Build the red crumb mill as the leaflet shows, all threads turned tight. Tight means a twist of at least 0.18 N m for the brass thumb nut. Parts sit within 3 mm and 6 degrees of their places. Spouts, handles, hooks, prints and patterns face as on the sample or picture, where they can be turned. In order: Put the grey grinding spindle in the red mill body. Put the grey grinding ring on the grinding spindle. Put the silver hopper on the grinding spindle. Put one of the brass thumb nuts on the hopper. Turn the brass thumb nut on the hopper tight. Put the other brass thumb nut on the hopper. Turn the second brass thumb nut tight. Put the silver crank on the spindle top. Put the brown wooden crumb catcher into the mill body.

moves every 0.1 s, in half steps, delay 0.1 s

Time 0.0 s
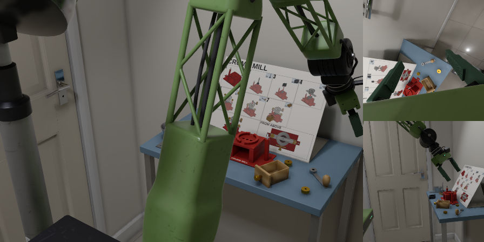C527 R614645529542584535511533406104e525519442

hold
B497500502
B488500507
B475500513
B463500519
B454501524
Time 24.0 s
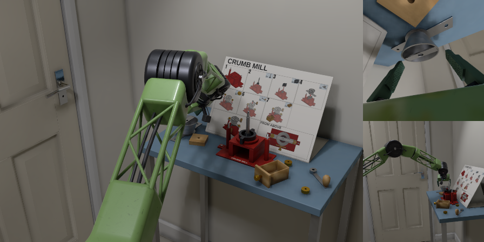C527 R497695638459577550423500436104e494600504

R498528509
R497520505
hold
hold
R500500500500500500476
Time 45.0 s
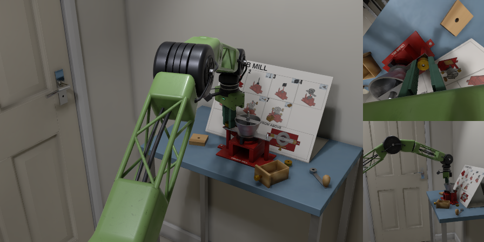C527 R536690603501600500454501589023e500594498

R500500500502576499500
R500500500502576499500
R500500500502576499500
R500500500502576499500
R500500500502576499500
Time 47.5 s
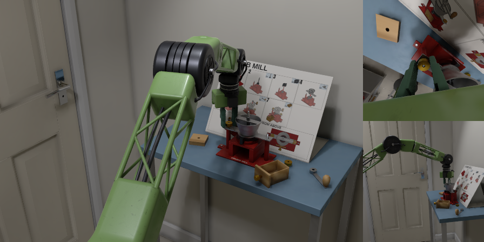C527 R536690603500600500594500533029e500593498

R500500500500426500500
R499500498500424500500
R500498500500424500500
R501496502500426500500
R500490500500426500500
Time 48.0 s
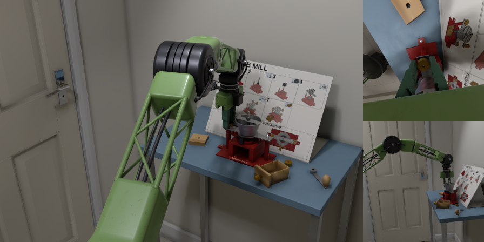C527 R536689603500600500549500587029e500593498

R499482498500424500500
R500480500500424500500
R500486500500426500500
R500496500500426500500
R500498500500426500500
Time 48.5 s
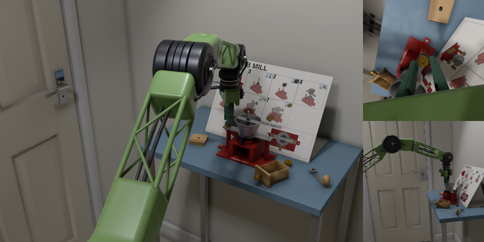C527 R536686603500600500480500598029e500592497

R501500502500426500500
R500502500500424500500
R500500500500424500500
R500500500500426500500
R500500500500426500500
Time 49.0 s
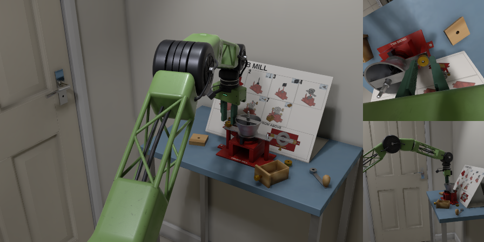C527 R536686603500600500420500561029e500592497

R500500500500424500500
R500500500500424500500
R500500500500426500500
R500500500500426500500
R500504500500426500500
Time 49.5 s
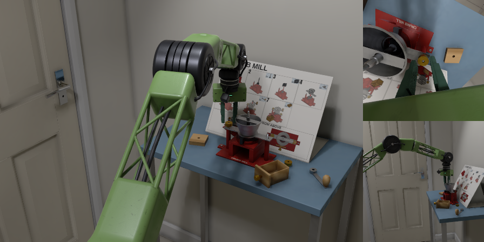C527 R536686603500600500400500494029e500593497

R500510500500426500500
R500516500500424500500
R500518500500424500500
R500514500500426500500
R500506500500426500500
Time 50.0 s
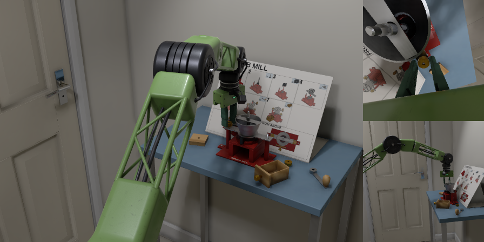C527 R536689603500600499429499429029e500594498

R500500500502426499500
R500500500500426500500
R500500500500434500500
R500502500500448500500
R499498498500470500500
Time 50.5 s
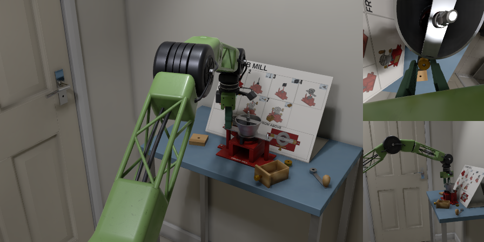C527 R536690603500600500490500400029e500594498

R500498500500490500486
R500500500
hold
hold
hold
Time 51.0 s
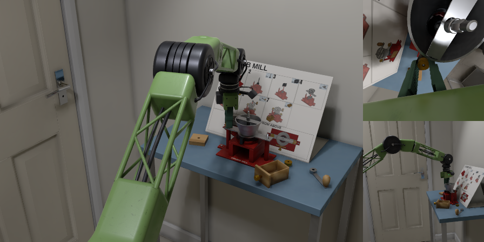C527 R536689602500600500504500400023e500593498

hold
R501500502500522500500
R501500502500546500500
R501500502500562500500
R501500502500572500500
R501500502500576500500
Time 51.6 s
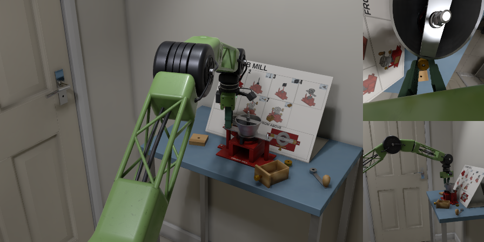C527 R536689603500600500475500403023e500593498

R501500502500576500500
R501500502499578498500
R501500502499578498500
R501500502500576500500
R501500502500576500500
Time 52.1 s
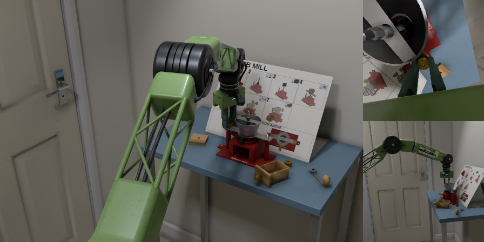C527 R536689603500600499417500444023e500594498

R501500502500578500500
R501500502500578500500
R501500502499576498500
R501500502499576498500
R501500502502576499500
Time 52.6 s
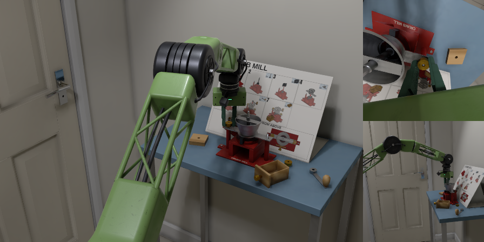C527 R536689602500600499401500512023e500594498

R501500502502578499500
R501500502499578498500
R501500502499576498500
R499500502500576500500
R501500502500576500500
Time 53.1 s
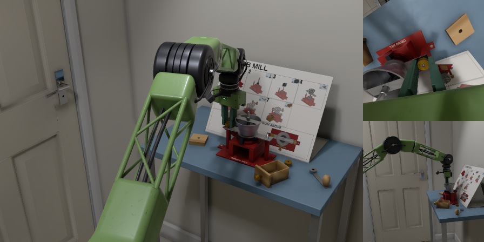C527 R536689602500600499433501574023e500594498

R501500502499576498500
R501500502499576498500
R499500502500576500500
R499500502500576500500
R499500502500576500500
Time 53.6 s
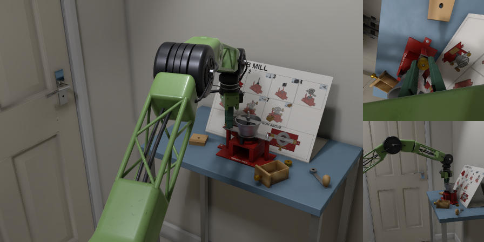C527 R536689602500600499499501600023e501594498

R501500502499576498500
R501500502499576498500
R499500502502576499500
R499500502502576499500
R499500502500576500500
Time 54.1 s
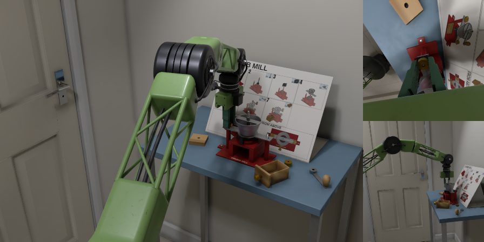C527 R536690602500600499565501576023e501594498

R499500502500576500500
R499500502499574498500
R501500502499566498500
R499500502502554499500
R499500502502532499500
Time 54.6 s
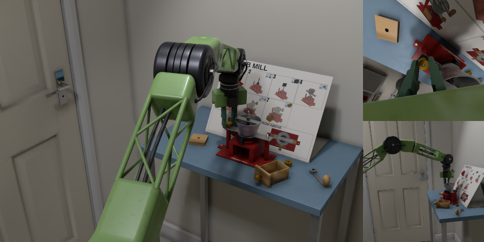C527 R536690602500600499598501518023e501594498

hold
hold
R500500500500500500500
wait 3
R500500500500500500510
R500500500500500500506
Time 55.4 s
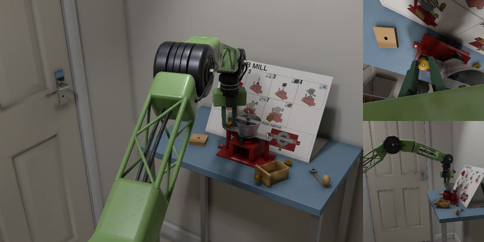C527 R536690602500600499600500503023e501594498

hold
hold
R500500500500498500500
R501500502500482500500
R499498502502460499500
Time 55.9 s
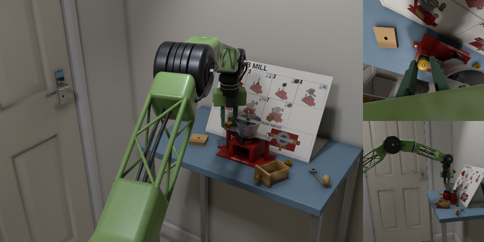C527 R536690602500600499600500504029e501594498

R499498502502442499500
R500498500500430500500
R500502500500426500500
R500500500500426500500
R500498500500426500500
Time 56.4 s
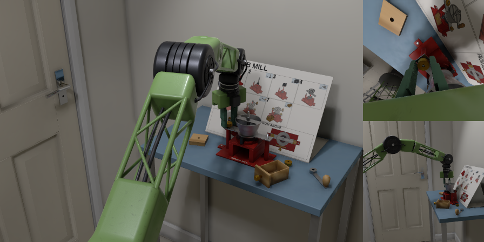C527 R536690603500600500583500556029e500593498

R500502500500426500500
R500498500500424500500
R500490500500424500500
R500484500500426500500
R500480500500426500500
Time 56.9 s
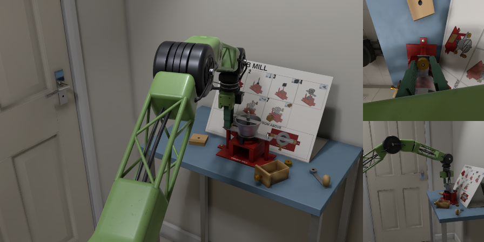C527 R536689603500600500526500597029e500593498

R500486500500424500500
R500494500500424500500
R500500500500426500500
R500500500500426500500
R500500500500426500500
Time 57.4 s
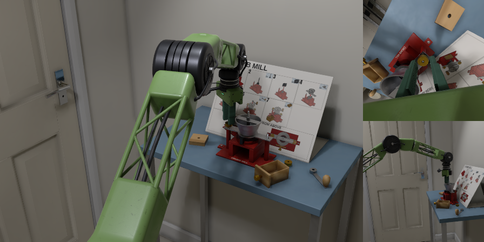C527 R536686603500600500456500590029e500592497

R500500500500426500500
R500500500500424500500
R500500500500424500500
R500500500500426500500
R500500500500426500500
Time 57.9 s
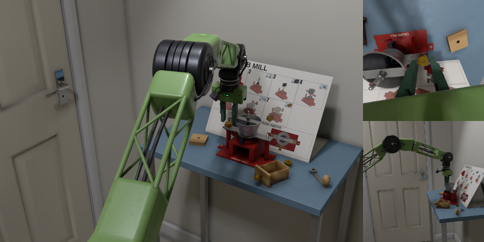C527 R536686603500600500408500538029e500592497

R500500500500426500500
R500500500500424500500
R500504500500424500500
R500508500500426500500
R500514500500426500500
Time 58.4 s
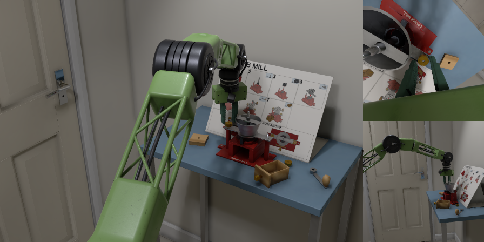C527 R536686603500600500405500468029e500592497

R500518500500426500500
R500516500500426500500
R500506500500424500500
R500500500500424500500
R500500500500426500500
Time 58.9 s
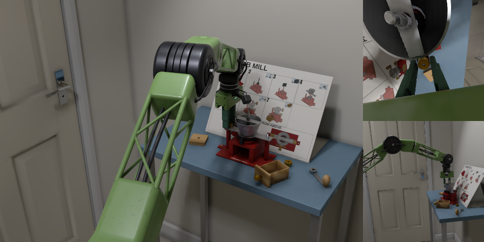C527 R536689603500600500450500414029e500594498

R500502500500434500500
R500500500500444500500
R500500500500464500500
R500500500500486500486
hold
